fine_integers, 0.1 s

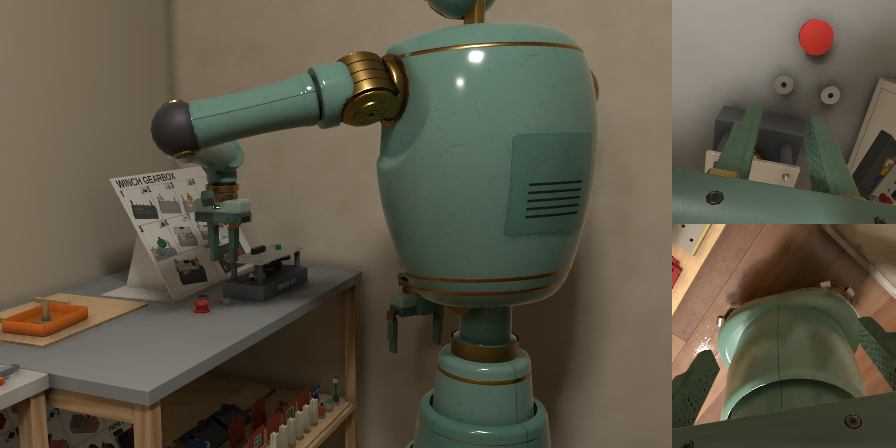R 282 -39 683, 0 0 -100, 0 -100 0, 110. L 393 376 908, 0 0 -100, 79 61 0, 35. Base. Camera -1004 871 1202, 87 -47 -15, -48 -88 0
28226,-3898,68277,-31415,0,5,11000,39336,37575,90785,13911,28131,-21,3453,0,0,0

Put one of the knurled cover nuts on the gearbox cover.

28240,-3913,68270,-31417,0,3,11000,39192,37685,86038,13937,28142,7,3453,4,-7,3
